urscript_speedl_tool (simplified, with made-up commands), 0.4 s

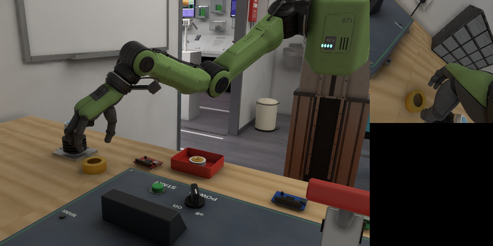R -211 260 678, -18 96 21, -75 0 -66, 57, tips 15 11 124, 24 82 126, 6 83 125, -10 40 66. Camera 1185, 1 30 96, 100 -2 0

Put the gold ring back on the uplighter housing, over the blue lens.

speedl(in_tool([0.004, 0.001, 0.008, -0.01, -0.01, -0.03]), a=5)
rq_move(105)
set_thumb([0.000, 0.000, 0.000])
set_index([0.000, 0.000, 0.000])
set_middle([0.000, 0.000, 0.000])
set_ring([0.000, 0.000, 0.000])
